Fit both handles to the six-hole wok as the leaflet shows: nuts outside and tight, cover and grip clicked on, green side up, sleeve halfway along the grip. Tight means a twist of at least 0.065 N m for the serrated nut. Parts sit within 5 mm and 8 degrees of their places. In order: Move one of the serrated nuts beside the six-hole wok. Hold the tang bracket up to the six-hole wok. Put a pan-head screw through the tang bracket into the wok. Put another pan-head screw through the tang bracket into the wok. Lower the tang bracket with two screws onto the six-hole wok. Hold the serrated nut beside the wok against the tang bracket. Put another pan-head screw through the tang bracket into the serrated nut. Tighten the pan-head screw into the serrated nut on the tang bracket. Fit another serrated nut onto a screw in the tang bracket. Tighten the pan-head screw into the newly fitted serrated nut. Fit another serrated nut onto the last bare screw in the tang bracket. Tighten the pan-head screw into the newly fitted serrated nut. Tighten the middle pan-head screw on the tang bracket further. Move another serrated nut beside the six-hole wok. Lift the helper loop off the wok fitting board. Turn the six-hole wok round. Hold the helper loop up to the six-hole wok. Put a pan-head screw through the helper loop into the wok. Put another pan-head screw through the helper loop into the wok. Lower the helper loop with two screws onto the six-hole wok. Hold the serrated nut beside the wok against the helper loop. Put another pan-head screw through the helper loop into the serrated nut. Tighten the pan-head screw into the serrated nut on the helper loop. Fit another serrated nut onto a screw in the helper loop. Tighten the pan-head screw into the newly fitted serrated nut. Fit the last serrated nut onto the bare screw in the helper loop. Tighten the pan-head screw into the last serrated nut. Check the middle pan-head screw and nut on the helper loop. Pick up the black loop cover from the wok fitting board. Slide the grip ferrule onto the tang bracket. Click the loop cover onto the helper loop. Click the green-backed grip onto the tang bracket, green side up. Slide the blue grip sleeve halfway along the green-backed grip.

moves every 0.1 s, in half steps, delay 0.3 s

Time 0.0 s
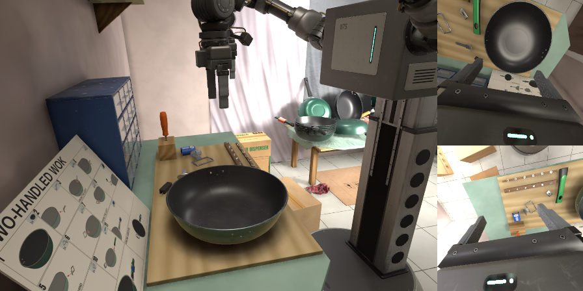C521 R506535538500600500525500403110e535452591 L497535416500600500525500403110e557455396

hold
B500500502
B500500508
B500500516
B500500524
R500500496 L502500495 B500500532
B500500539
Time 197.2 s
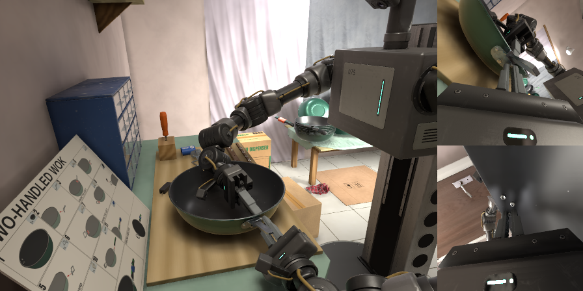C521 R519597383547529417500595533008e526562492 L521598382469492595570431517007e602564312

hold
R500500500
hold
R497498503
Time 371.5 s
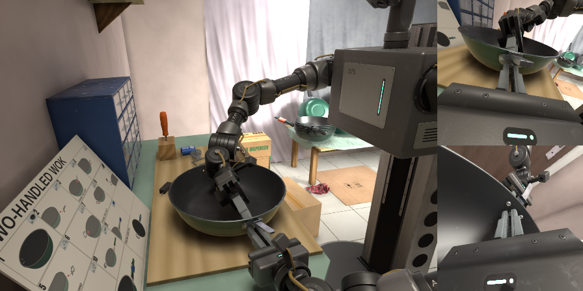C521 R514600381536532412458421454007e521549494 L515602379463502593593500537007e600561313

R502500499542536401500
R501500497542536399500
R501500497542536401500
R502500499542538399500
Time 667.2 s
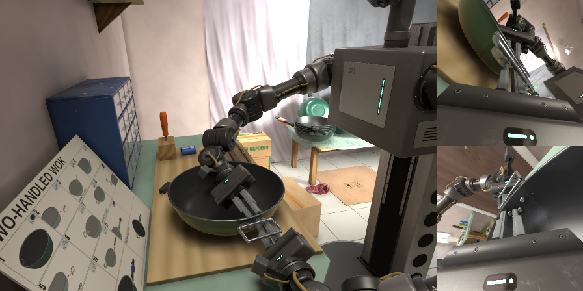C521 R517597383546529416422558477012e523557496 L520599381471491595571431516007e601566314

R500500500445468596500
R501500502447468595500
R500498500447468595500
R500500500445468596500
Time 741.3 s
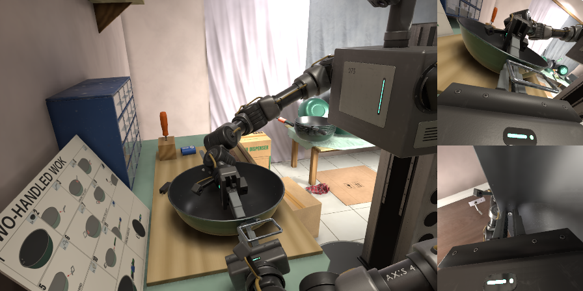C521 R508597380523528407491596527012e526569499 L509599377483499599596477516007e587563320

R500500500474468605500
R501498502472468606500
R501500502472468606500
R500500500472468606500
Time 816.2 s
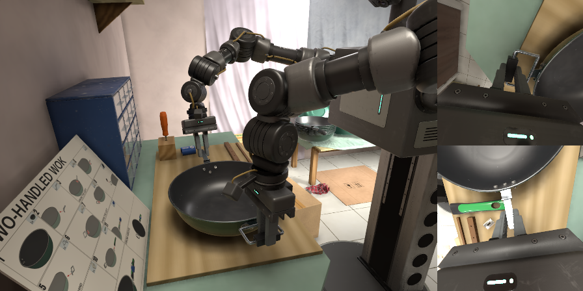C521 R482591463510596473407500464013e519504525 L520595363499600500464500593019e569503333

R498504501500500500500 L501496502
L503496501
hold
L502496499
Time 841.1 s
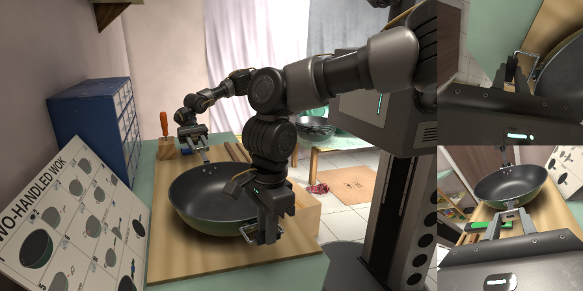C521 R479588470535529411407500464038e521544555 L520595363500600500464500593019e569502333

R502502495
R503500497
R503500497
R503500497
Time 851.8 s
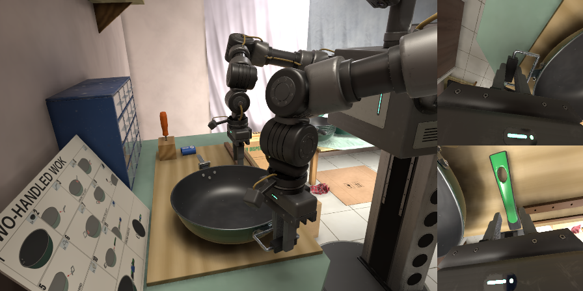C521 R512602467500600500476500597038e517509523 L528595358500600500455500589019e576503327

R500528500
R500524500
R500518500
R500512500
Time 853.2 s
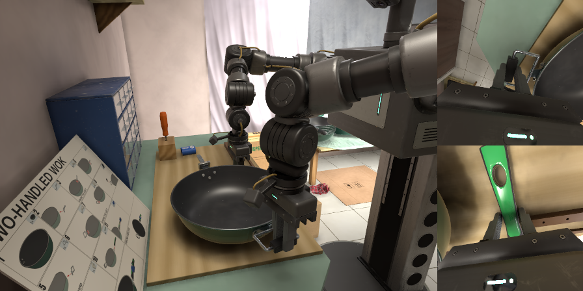C521 R512614467500600500475500597037e516518521 L528595358500600500455500590019e576503327

R500486500500502500500
R498460501502504499500
R496436502503514501500e509450500
R493430503505526502500e513440494
R490434507507536506500e516434488
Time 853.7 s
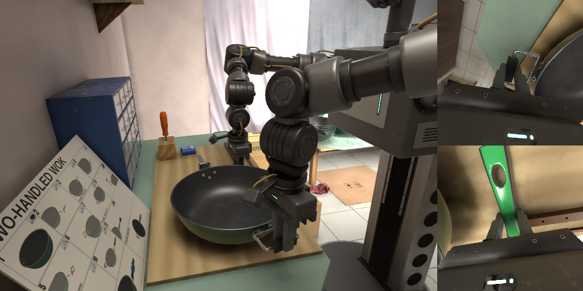C521 R512612467500600500476500597029e516518522 L528595358500600500455500590019e576503327

R487438506507540506500e517440485
R487438506507540506500e521438484
R485436507507538506500e525438482
R480440509508538507500e523446483
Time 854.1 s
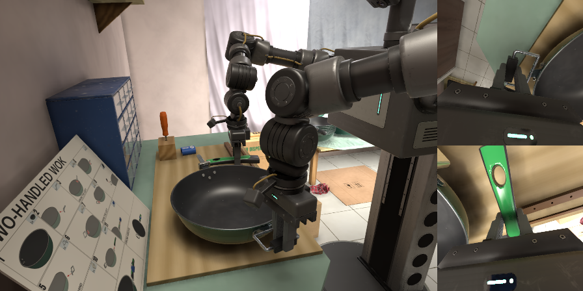C521 R510599468498600504496496600029e518507521 L528595358500600500455500590019e576503327

R472446511508540507500e523450483
R463458515506540508500e521458484
R456466518504538509500e514472487
R446476521505538511500
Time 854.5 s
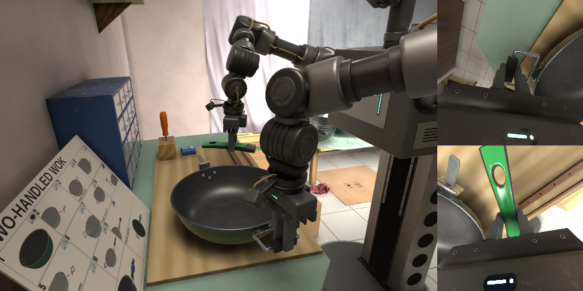C521 R506586469495599510524492597029e522494518 L528595358500600500455500589019e576503327

R437484525505538511500
R431488527505538511500
R428490529505540511500
R423490529506540513500e505502467
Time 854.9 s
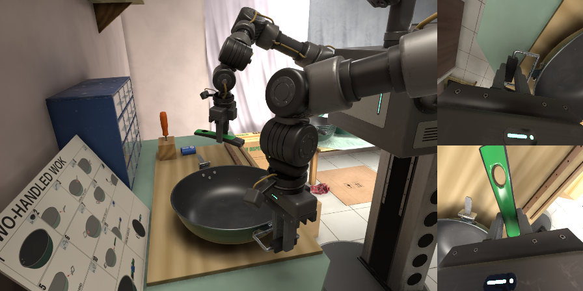C521 R496580473493599515550490586029e525489515 L528595358500600500455500589019e576503327

R416490532504538514500e504504461
R417488530505538515500
R427492527504538514500
R445502519504532514500
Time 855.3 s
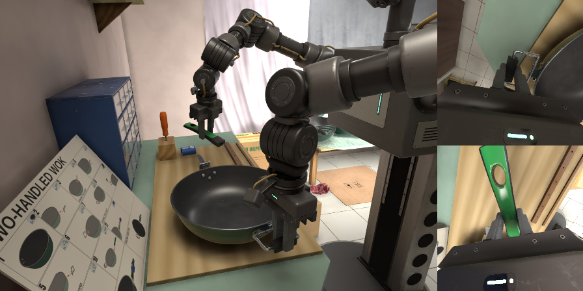C521 R481578480491597521572492569029e525490511 L528595358500600500455500590019e576503327

R460516508503526512500
R477526498502516508500
R493530490
R504522489
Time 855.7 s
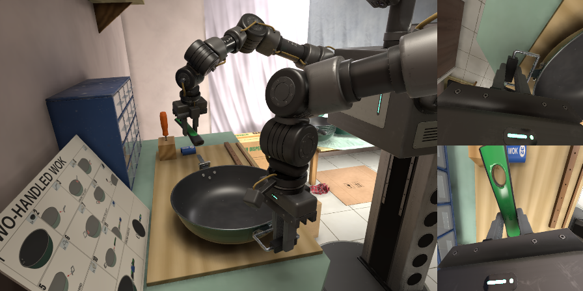C521 R468578485488596526587498549029e524495504 L528595358500600500455500590019e576503327

hold
hold
hold
hold
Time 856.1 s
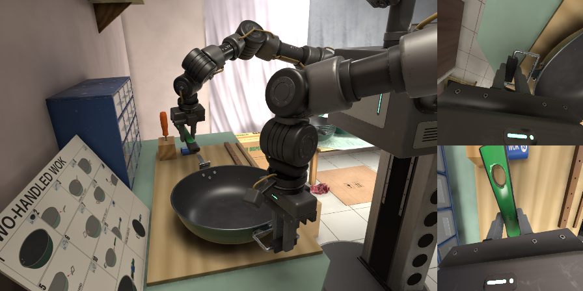C521 R466583483487595527590500544029e523500500 L528595358500600500455500590019e576503327

hold
R507504486
R514508474
R513508476502498499500
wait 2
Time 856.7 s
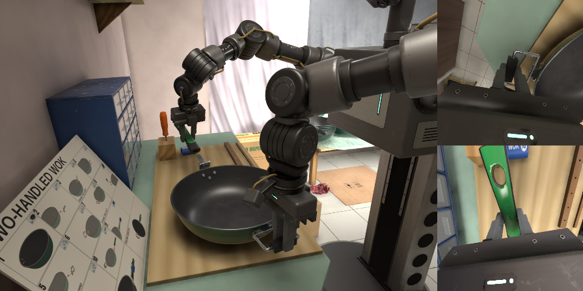C521 R467583482487595527590500544029e523500500 L528595358500600500455500590019e576503327

hold
hold
hold
hold
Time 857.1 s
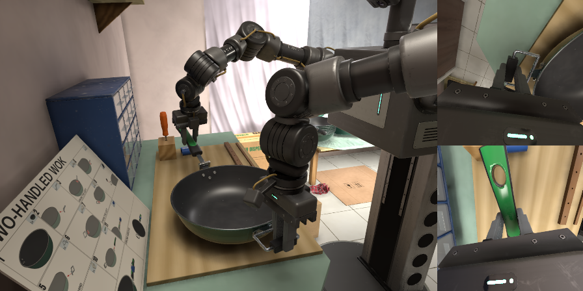C521 R468584479487595528589499545029e524501498 L528595358500600500455500590019e576503327

R501500497
R502500495
R502500495
R502500495
R503502497
R504502494
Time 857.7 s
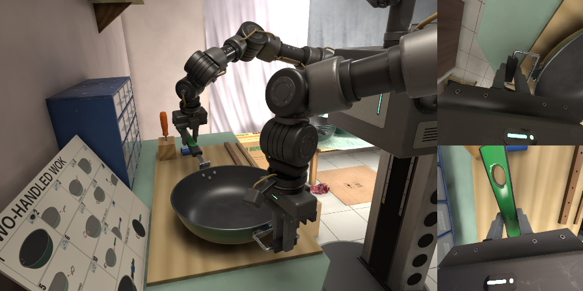C521 R468584479487595527589499545029e524501497 L528595358500600500455500590019e576503327

R504502494
R500498500
hold
hold
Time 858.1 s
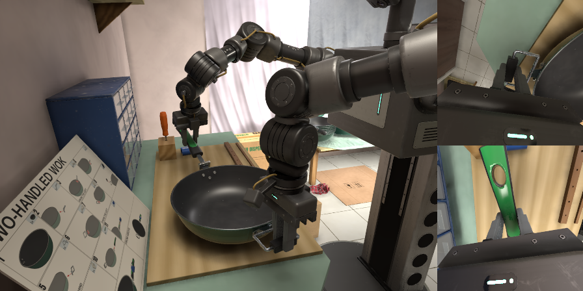C521 R469585478487595528589499545029e524502497 L528595358500600500455500590019e576503327

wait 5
R499498503
R501498502
R501496502
hold
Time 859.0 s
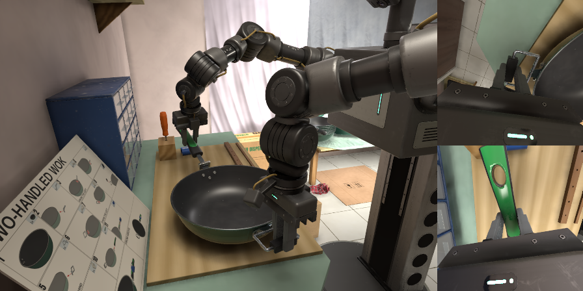C521 R469585478487595527589499545029e524502497 L528595358500600500455500590019e576503327

hold
hold
hold
R502500499
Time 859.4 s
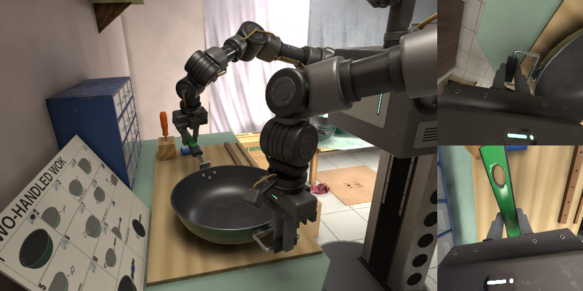C521 R469584478487595527589499545029e524501497 L528595358500600500455500590019e576503327

R501500497
R503500497
R502500495
R502500495
R503502492
R500500500
hold
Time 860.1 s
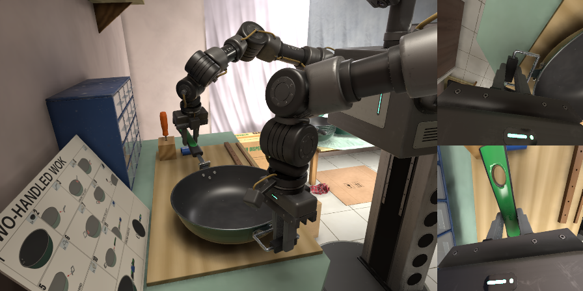C521 R469584478487595528589499545029e524501497 L528595358500600500455500590019e576503327

hold
hold
hold
hold
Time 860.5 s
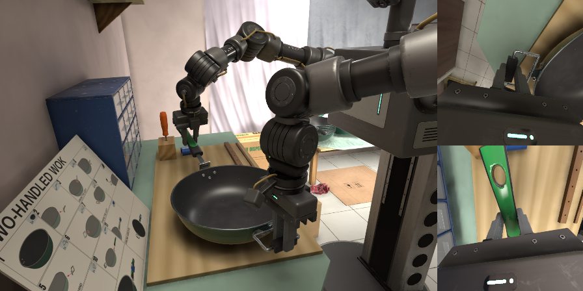C521 R469584478487595528589499545029e524501497 L528595358500600500455500589019e576503327

R501498502
R499498503
R499500503
R499504503
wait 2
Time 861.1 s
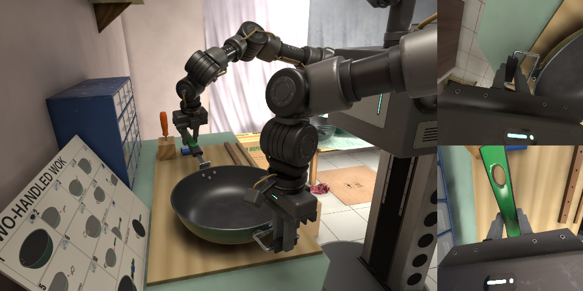C521 R469584478487595527589499545029e524501497 L528595358500600500455500589019e576503327

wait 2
R500500500
hold
R503502497
R504502494
R504502494
R500500500
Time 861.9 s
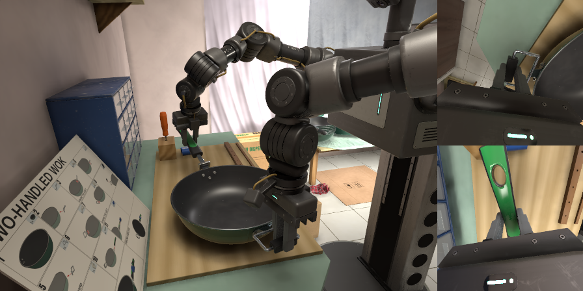C521 R468585478487595527589499545029e523502497 L528595358500600500455500589019e576503327

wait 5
R500498500
R499496503
R498492501
R500490500
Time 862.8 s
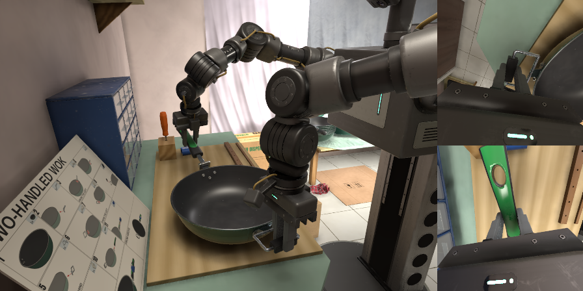C521 R469585478487595527589499545029e523502497 L528595358500600500455500589019e576503327

hold
hold
hold
hold
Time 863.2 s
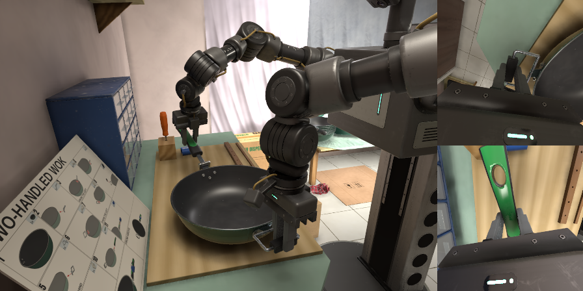C521 R468584478487595527589499545029e524501497 L528595358500600500455500590019e576503327

hold
R501500497
R503500497
R504500494
R502500495
R500500500
hold
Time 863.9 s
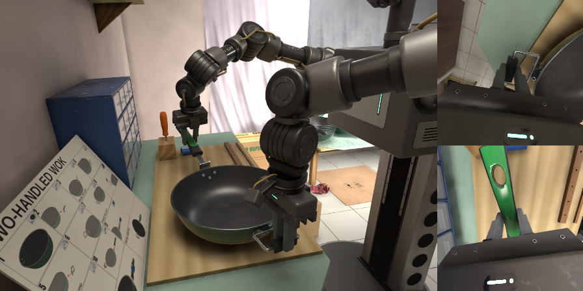C521 R469584478487595527589499545029e524501497 L528595358500600500455500590019e576503327

hold
hold
hold
hold
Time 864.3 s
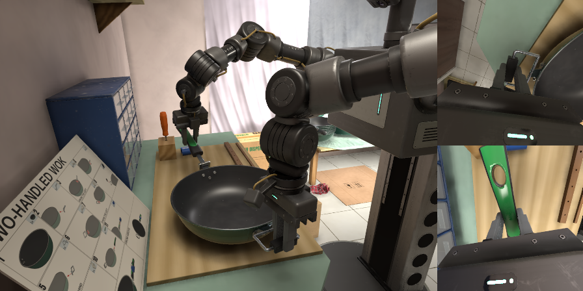C521 R469584478487595528589499545029e524501497 L528595358500600500455500589019e576503327

R500498500
R499498503
R499502503
R499504503
R499504503
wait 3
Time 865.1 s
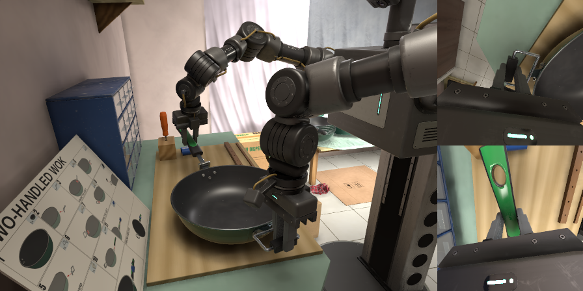C521 R469584478487595527589499545029e524502497 L528595358500600500455500589019e576503327

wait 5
R502500499
R503502497
R502502495
R504502494
R500500500
hold
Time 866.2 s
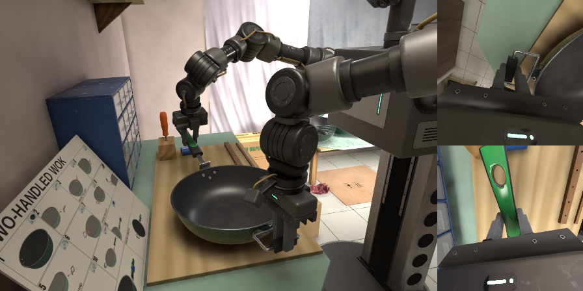C521 R469585478487595527589499545029e524502497 L528595358500600500455500590019e576503327

hold
hold
hold
hold
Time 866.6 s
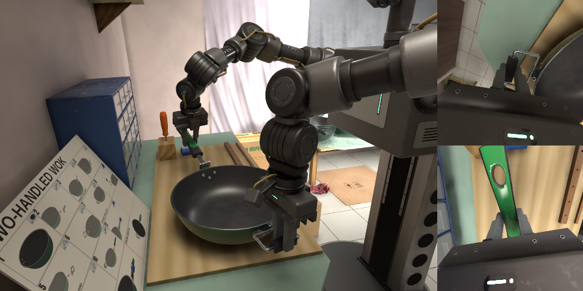C521 R469585478487595528589499545029e523502497 L528595358500600500455500589019e576503327

R501498497
R503500497
R504500494
R505502491
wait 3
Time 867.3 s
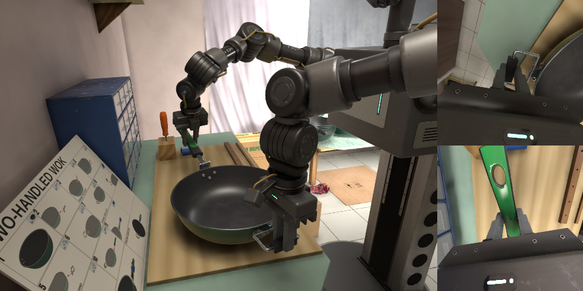C521 R469585478487595528589499545029e524502497 L528595358500600500455500589019e576503327

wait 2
R502500499
R497500503
R498500505
R498502505
hold
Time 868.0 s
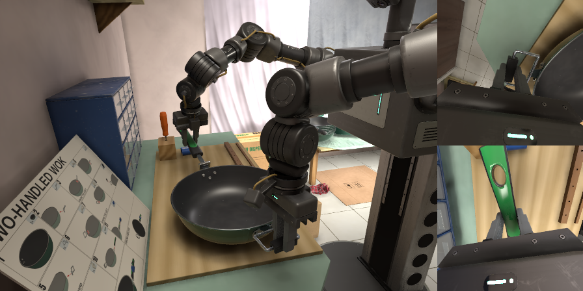C521 R469585478487595528589499545029e524502497 L528595358500600500455500589019e576503327

hold
hold
hold
hold
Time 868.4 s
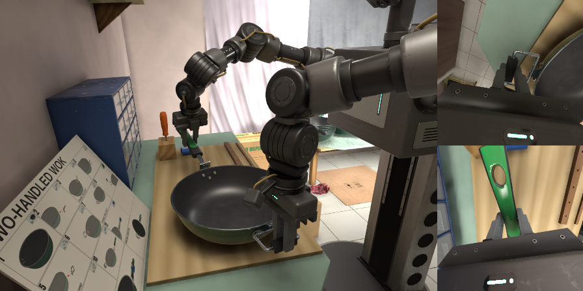C521 R468585478487595527589499545029e523502497 L528595358500600500455500589019e576503327

hold
R503500497
hold
R504502494
R502502495
R500500500
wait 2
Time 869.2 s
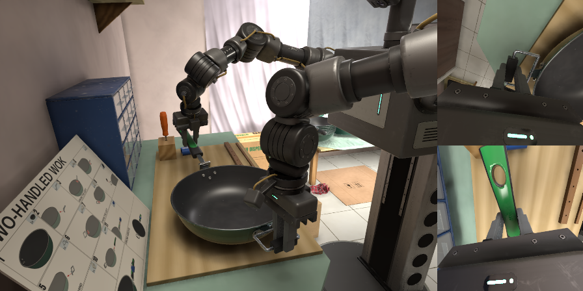C521 R469585478487595528589499545029e523502497 L528595358500600500455500589019e576503327

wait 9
R502498499
hold
hold
hold
hold
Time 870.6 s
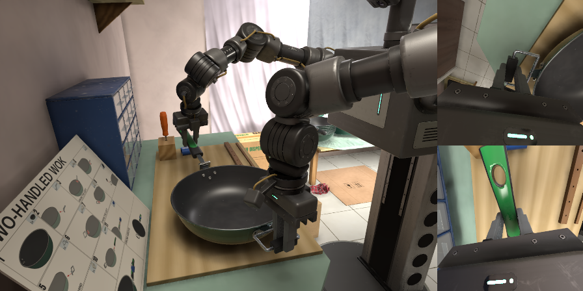C521 R469585478487595528589499545029e523502497 L528595358500600500455500589019e576503327

R499498498
hold
R502498499
R502498499
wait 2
R502498499
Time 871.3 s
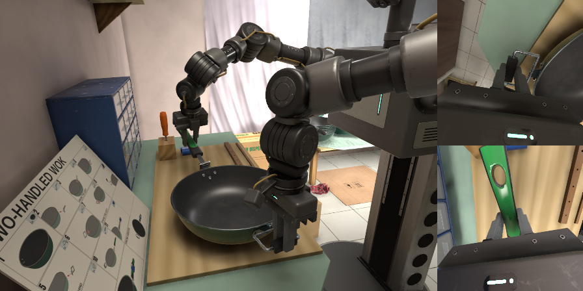C521 R469585478487595528589499545029e523502497 L528595358500600500455500590019e576503327

hold
hold
hold
R502496499
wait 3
R499500498
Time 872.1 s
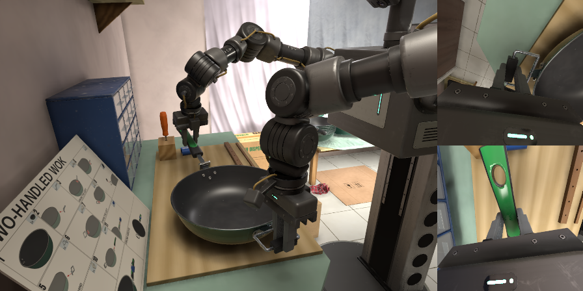C521 R469585478487595528589499545029e524502497 L528595358500600500455500590019e576503327

R501500497
R503502497
R505502496
R503502497
hold
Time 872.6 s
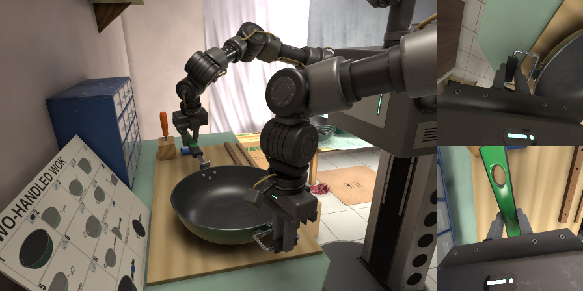C521 R469585477487595528589499545029e524502496 L528595358500600500455500590019e576503327

hold
hold
R502500499
R502502495
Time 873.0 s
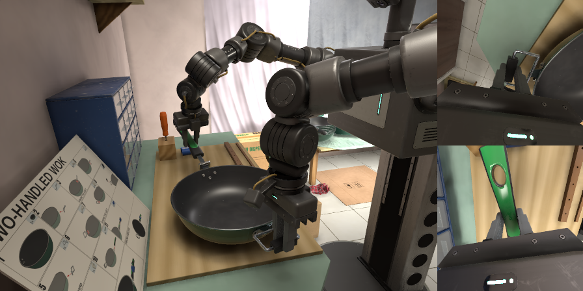C521 R469585477487595528589499545029e524502496 L528595358500600500455500590019e576503327

R505502491
R505504491
R507504490
R505502491
R505502491
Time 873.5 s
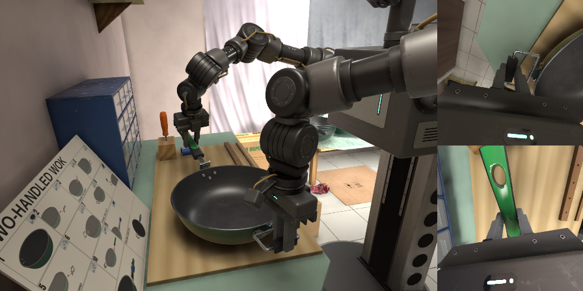C521 R470585475487595527589499545029e524502495 L528595358500600500455500590019e576503327

R505502491
R507504490
R507504490
R504504489
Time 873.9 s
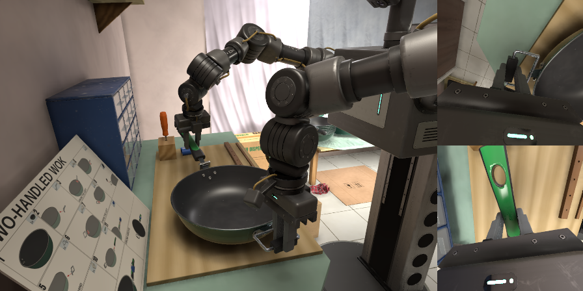C521 R471586473487595528589499545029e524503494 L528595358500600500455500590019e576503327

R504502489
R505502491
R507504490
R507504490
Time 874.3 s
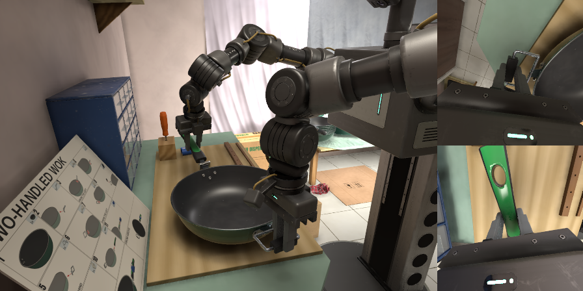C521 R472587471487595527589499545029e524504493 L528595358500600500455500590019e576503327

R505504491
R505502491
R505502491 L500500500
R503502492
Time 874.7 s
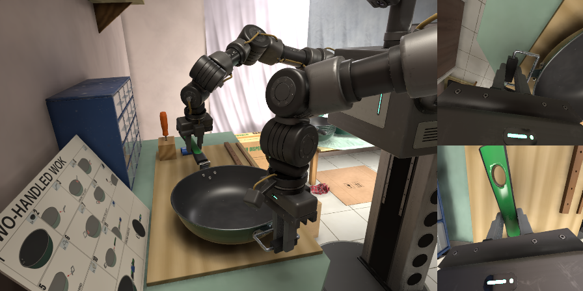C521 R473588469487595528589499545029e525504491 L528595358500600500455500590019e576503327

R503502497
hold
hold
R500500500
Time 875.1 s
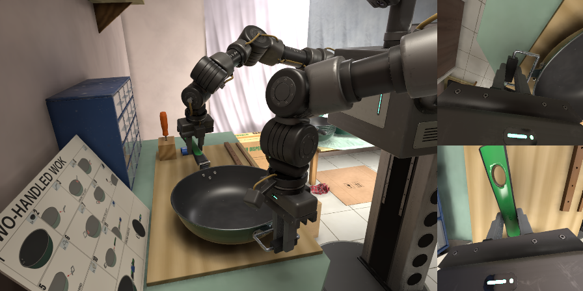C521 R474588468487595528589499545029e525505490 L528595358500600500455500590019e576503327

hold
R502502495
R506504489
R509506485
R510508480
hold
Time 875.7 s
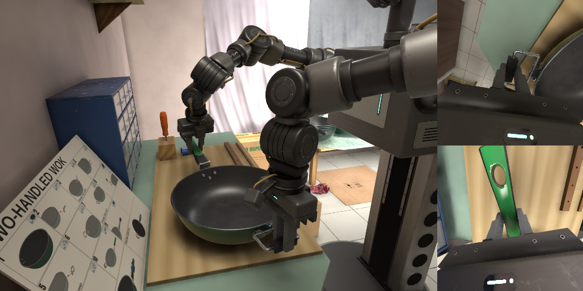C521 R474588467487595528589499545029e525505490 L528595358500600500455500590019e576503327

hold
hold
R507508486
R508508483
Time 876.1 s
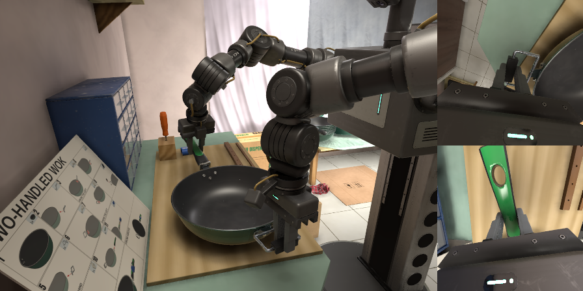C521 R474588467486595529590500544029e526505488 L528594357500600500455500589019e576503326

hold
hold
R508508483
hold
hold
